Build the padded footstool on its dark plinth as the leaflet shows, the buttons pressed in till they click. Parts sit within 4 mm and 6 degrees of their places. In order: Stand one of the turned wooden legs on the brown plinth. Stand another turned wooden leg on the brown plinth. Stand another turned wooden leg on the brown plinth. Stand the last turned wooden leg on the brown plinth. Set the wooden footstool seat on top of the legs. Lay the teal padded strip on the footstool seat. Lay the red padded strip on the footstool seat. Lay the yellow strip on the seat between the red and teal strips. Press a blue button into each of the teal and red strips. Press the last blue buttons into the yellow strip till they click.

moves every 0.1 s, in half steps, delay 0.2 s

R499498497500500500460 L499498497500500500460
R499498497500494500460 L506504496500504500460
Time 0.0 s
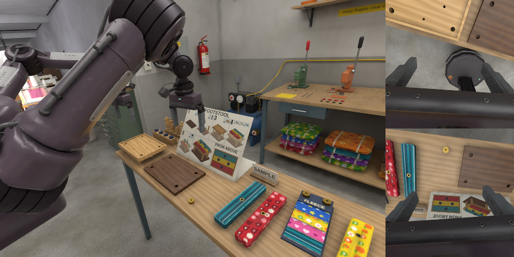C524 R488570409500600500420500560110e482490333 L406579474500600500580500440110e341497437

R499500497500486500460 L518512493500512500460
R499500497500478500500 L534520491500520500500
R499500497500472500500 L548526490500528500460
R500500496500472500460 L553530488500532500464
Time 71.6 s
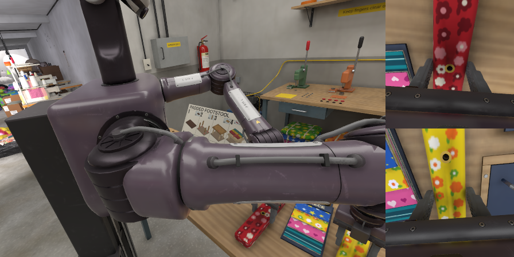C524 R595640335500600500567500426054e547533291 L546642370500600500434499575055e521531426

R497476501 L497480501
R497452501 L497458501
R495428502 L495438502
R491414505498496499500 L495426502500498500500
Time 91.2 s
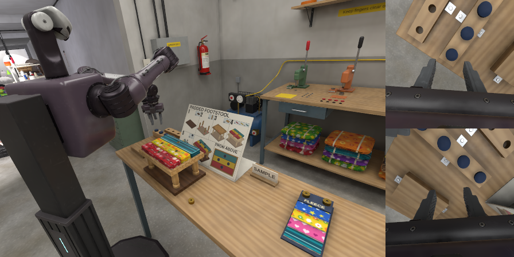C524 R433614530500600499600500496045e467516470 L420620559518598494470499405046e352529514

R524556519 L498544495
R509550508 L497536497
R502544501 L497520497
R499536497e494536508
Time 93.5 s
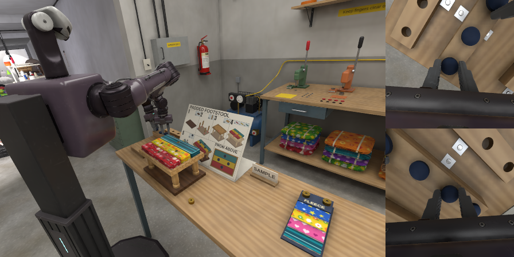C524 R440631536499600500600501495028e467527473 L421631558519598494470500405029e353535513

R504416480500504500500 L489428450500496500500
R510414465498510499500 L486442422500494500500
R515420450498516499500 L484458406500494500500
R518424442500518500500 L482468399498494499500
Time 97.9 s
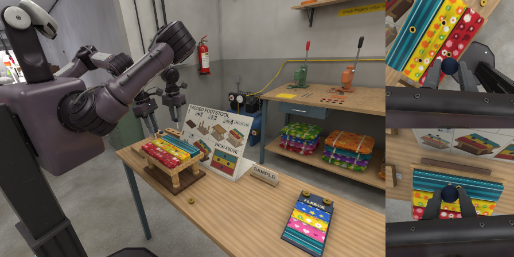C524 R470584468500600500584500445028e486498396 L449582438519598494468500405029e377502486

hold
R496512479 L497516501
R495524456 L498532499
R496530448 L500536500500498500500
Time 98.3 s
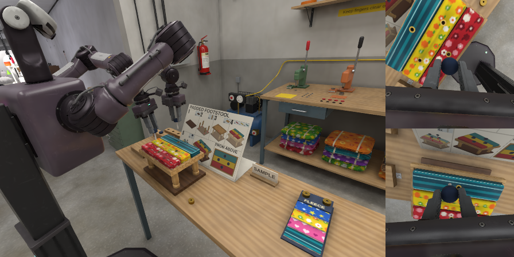C524 R470584468500600500584500445028e486498397 L449582438519598494468500405029e377502486

R496528455 L499534502
R496516474500498500500 L499520502499498497500
R495504491 L497506501
hold
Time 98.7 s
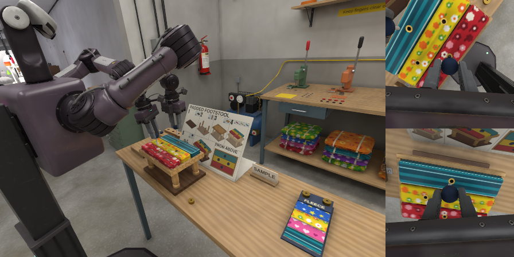C524 R470590458500600500584500445028e490501389 L449589438519598494469500405029e378506487

hold
R498512499 L494512498501502503500
R499526497 L494524498
R499528497 L496526498501500503500
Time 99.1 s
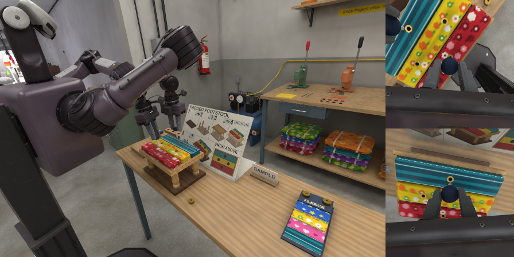C524 R469591457500600500584500446028e491501389 L449590439520598494470500405029e378507487

R497522501 L496522498
R496520500 L496520500
R496518498 L496518500
R496510498 L496510498
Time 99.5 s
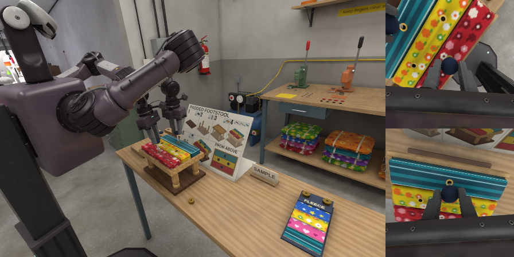C524 R470597457500600500584500446028e492505390 L449596438518598494469500405029e380510487

hold
hold
hold
hold
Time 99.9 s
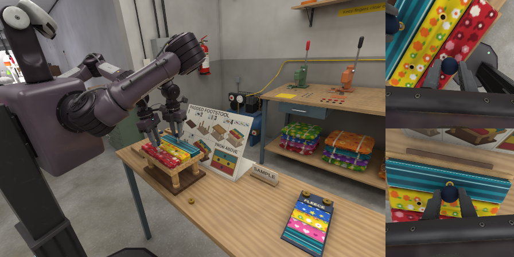C524 R470599457500600500584500446028e492505391 L449599438518598494469500405029e381511487

hold
R495498502
hold
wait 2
R498514499 L498514499
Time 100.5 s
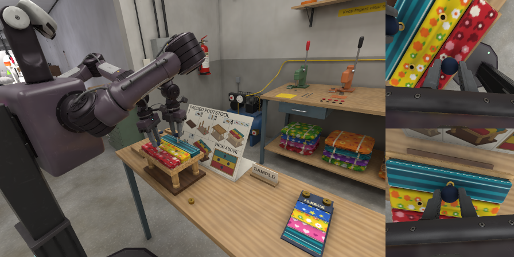C524 R469599457500600500584500446028e492505391 L449599438518598494469500405029e381511487

R498528499 L498530499e507512499
R498534499e501510513 L498536499
R499532497 L498532499
R496518498 L496528500
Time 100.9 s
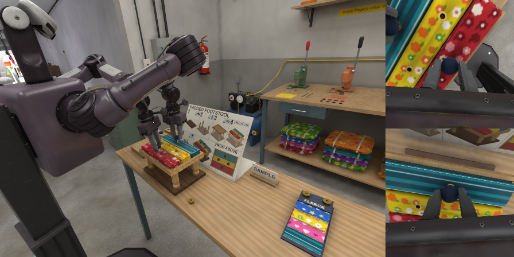C524 R470604458500600500584500446028e492507392 L449603438518598494469500405029e382512487

R496504498 L496522500
L496518498
L496524498
L496528498500500500500
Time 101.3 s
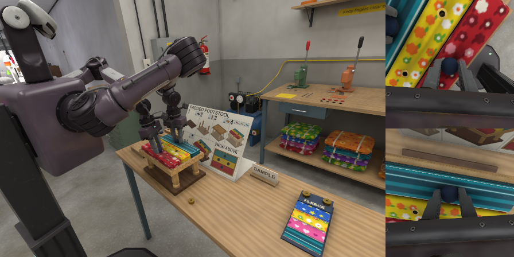C524 R469607457500600500584500446028e493508393 L449607438518598494469500405029e383515487

L496532498
hold
hold
R498500499499500502500
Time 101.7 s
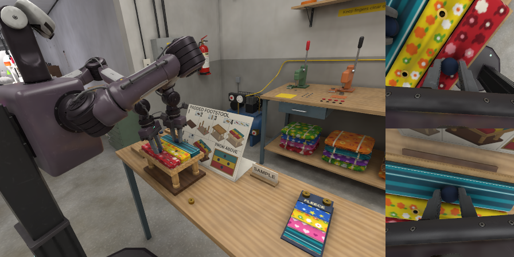C524 R469607457501600500584500446028e493508393 L449608438520598494469501405029e383516488

hold
hold
R500506500 L496516500
R501516498499500502500 L496506500
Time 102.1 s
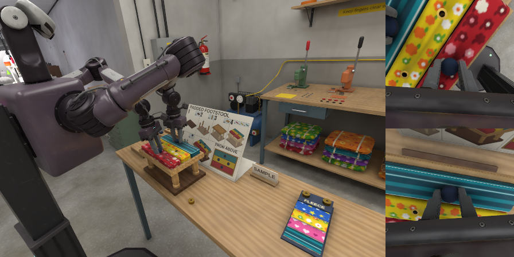C524 R469607457500600500584500446028e493508393 L449608438520598494469500405029e383516488

R501520498 L496498498
R499526497 L496494498
R499530497 L496492498
R499534497
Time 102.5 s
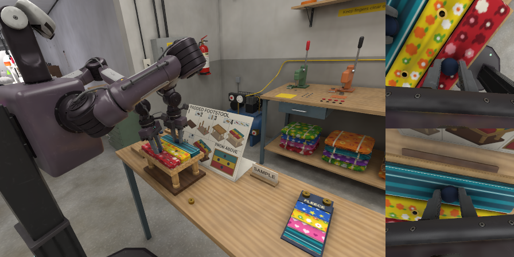C524 R470608457499600500584501446028e493509393 L449608438519598494469500405029e383516488

hold
hold
hold
R499518497
R499508497
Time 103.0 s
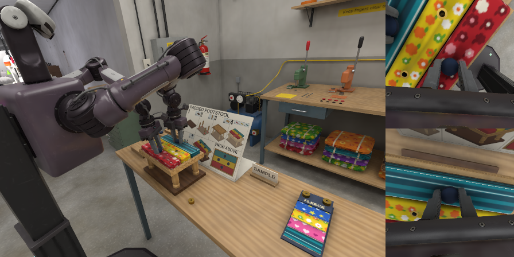C524 R470608457500600500584500446028e493509394 L449608438519598494469500405029e383516488

R499500497
R499496497500500500516 L494494498500500500516
R497494497 L494494498
hold
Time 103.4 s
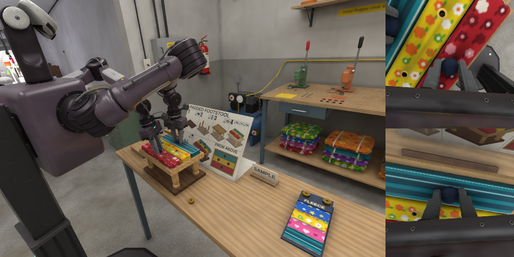C524 R470608458499600500584501446028e493509394 L449608438518598494469500405029e382516488

hold
hold
hold
R498496499 L497496501
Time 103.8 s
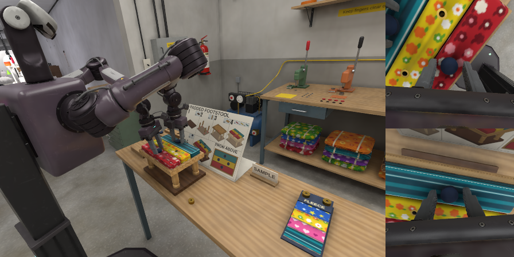C524 R470608457499600500584501446044e493509393 L449607438519598494469500405045e382515488

R498478499 L497476501
R496458505500504500500 L494456504
R491454527502524501500 L476456525500496500500e470474515
R483466554502548501500 L456468553500492500500e446478534
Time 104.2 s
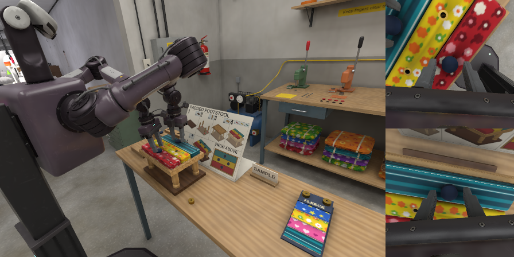C524 R470605457499600500584501446044e493508392 L449603439519598494469500405045e382514488

R479486580504566502500 L442488575500488500500e430490546
R476502596506578502500 L436504588500486500500
R476510601505584504500e471522577 L435510590500488500500
R476510596507584505500e468524575 L435510585499488502500
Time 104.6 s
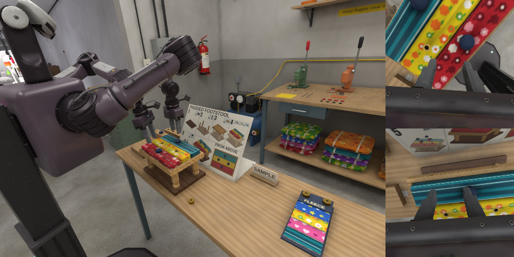C524 R467599471498600503556503417044e490507399 L439598451519598496476500403045e370510494

R475506594506584507500 L434508583501486503500
R477508595506586507500 L436508584502486501500
R478512593506584507500 L443510589500486500500
R475520589507584509500 L451514594500486500500
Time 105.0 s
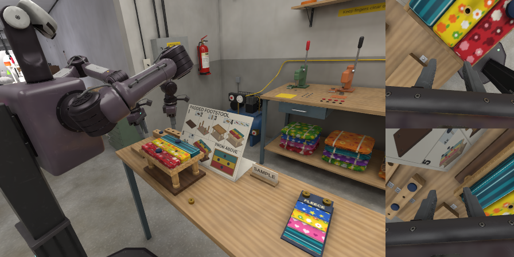C524 R462601493497600508494507400044e483512416 L426600471519598497486500401045e351511504

R473540578506584511500 L471522598502486501500e453516508
R472562564505582513500 L490526600502486501500e476514505
R471572557505582513500 L508530599500486500500e496516505
R473570554505580513500 L522534596500486500500
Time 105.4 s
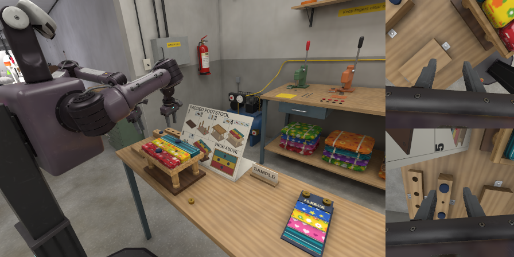C524 R456608512496599513435507424044e474522430 L417605493519598499497500400045e335515507

R477558544503568512500 L524534595503486499500
R482544532502550510500 L525534593503486499500
R489522515502528505500 L525534593501486498500
L527534594501488498500e553524499
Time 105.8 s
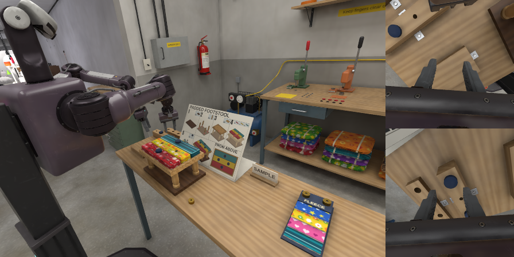C524 R451623524495598518405501470044e463536438 L421612515519598501507500400045e336519509

L527534594502488501500
L527532590503486499500
L521528572501488498500
L515520556501492498500
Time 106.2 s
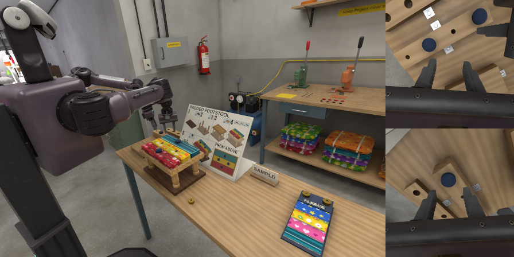C524 R450624525495598519402499478044e461539440 L427620537519598503517500401045e346525509

L510508528
hold
R499498493
hold
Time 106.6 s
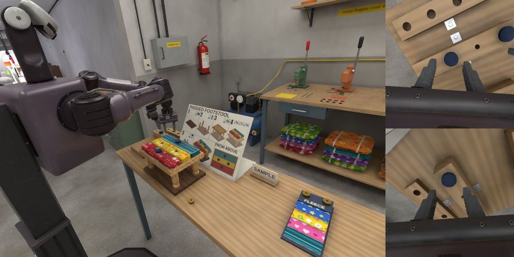C524 R450625526495598519403499478044e461539440 L430624548520598504522500402045e354530507

L499498497
hold
R501500494
R503500493 L502498496
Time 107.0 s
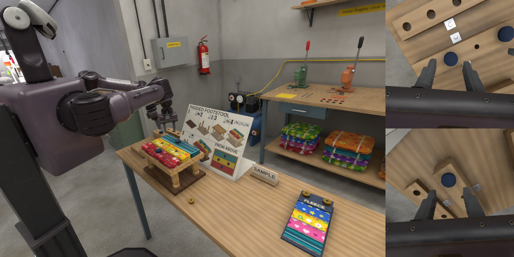C524 R450624525495598519403499478044e461539440 L430624547520598504522500402045e354530507

L502498494
R501498494
hold
hold
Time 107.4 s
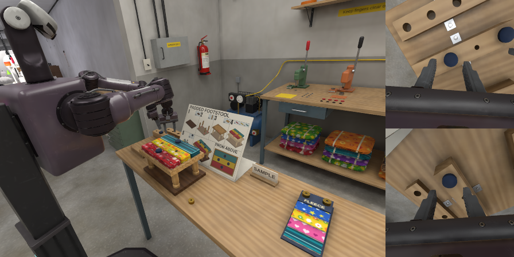C524 R450625525495598519403499478044e461539440 L430624547520598504522500402045e354530507

R499518493503500499500 L500518496499498502500
R499536491 L501538494
R501542492 L501544494
R502536496 L500536496
R500520496 L499520497
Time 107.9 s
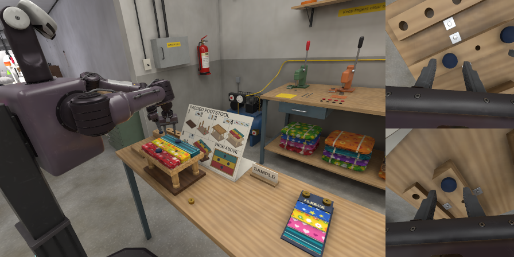C524 R450629524496598520403500478044e462542439 L430629547519598504523499403045e356533507

R498504495
hold
hold
L500498496502500501500
